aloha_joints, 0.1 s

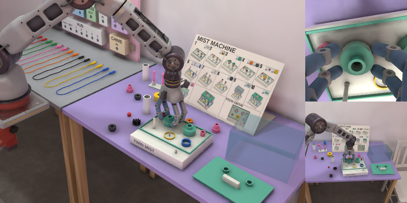R joints 56 48 84 0 48 38, 663 -533 828, 0 0 -100, -6 -100 0, 43, tips 19 -29 146, 18 30 146, -18 30 146, -18 -29 146. Torso joints 363. Base. Camera -266 -1258 1634, 64 56 -53, 67 -74 3
[0.971, 0.830, 1.472, 0.002, 0.841, 0.662, 0.34, 0.019, -0.029, 0.146, 0.018, 0.030, 0.146, -0.018, 0.030, 0.146, -0.018, -0.029, 0.146, 0.363, 0.000, 0.000, 0.000]

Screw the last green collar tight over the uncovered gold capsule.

[0.971, 0.831, 1.472, -0.001, 0.840, 0.106, 0.35, 0.019, -0.029, 0.146, 0.018, 0.030, 0.146, -0.018, 0.030, 0.147, -0.018, -0.030, 0.146, 0.363, 0.000, 0.000, 0.000]
